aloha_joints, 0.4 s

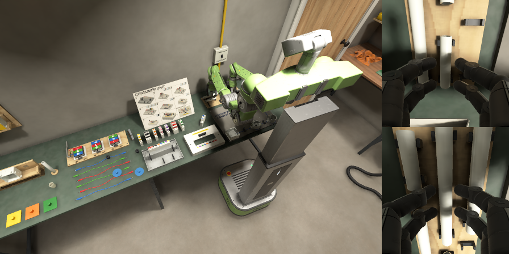R joints -20 28 39 22 145 108 -19, 602 -13 885, 0 0 -100, -100 -7 0, 24, tips 18 -20 146, 18 20 146, -18 21 147, -18 -20 147. L joints -3 11 54 33 42 -122 48, 590 175 917, 0 1 -100, -100 -6 0, 24, tips 19 20 147, 18 -20 147, -18 -20 146, -18 20 146. Torso joints 776. Base. Camera -531 752 2161, 56 -20 -80, -34 -94 -1
[-0.051, 0.196, 0.947, 0.578, 0.728, -2.134, 0.845, 0.19, 0.019, 0.020, 0.147, 0.018, -0.020, 0.147, -0.018, -0.020, 0.146, -0.018, 0.020, 0.146, -0.341, 0.486, 0.682, 0.384, 2.539, 1.883, -0.329, 0.19, 0.018, -0.020, 0.146, 0.018, 0.020, 0.146, -0.018, 0.021, 0.147, -0.018, -0.020, 0.147, 0.776, 0.000, 0.000, 0.000]

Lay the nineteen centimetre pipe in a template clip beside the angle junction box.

[-0.050, 0.197, 0.945, 0.578, 0.728, -2.134, 0.845, 0.20, 0.019, 0.020, 0.146, 0.018, -0.021, 0.147, -0.018, -0.021, 0.147, -0.018, 0.020, 0.147, -0.341, 0.491, 0.651, 0.388, 2.554, 1.851, -0.314, 0.11, 0.018, -0.015, 0.146, 0.018, 0.015, 0.146, -0.018, 0.014, 0.147, -0.018, -0.015, 0.147, 0.776, 0.000, 0.000, 0.000]
